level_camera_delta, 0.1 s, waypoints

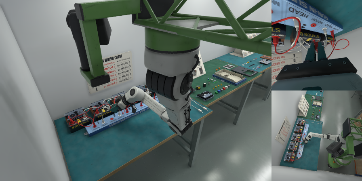R -195 685 861, -75 63 17, -22 0 -98, 12. Base. Camera 812, -3 53 85, 100 5 0

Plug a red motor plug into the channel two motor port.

R494550503504503514488 B500500500
